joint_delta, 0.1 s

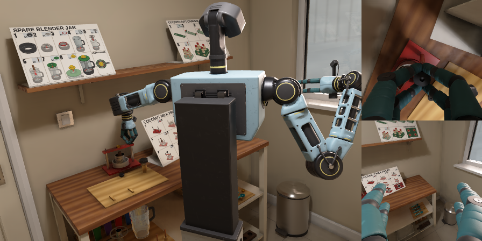R joints -13 22 66 143 -73 88 -112, 340 -314 1341, 76 62 -20, 62 -78 -9, 112, tips 19 -66 131, 19 66 131, -19 66 131, -19 -66 131. L joints -8 75 3 62 -101 78 -116, 335 669 1008, 0 0 -100, 4 -100 0, 0, tips 19 7 129, 19 -6 130, -19 -6 130, -19 8 130. Torso joints 884. Base. Camera -948 -330 1588, 85 43 -29, 43 -90 -8

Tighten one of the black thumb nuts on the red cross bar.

R500500501499501501500500 L482512500507517491306500t500495498i500511495m500510495r500490496 B500500500
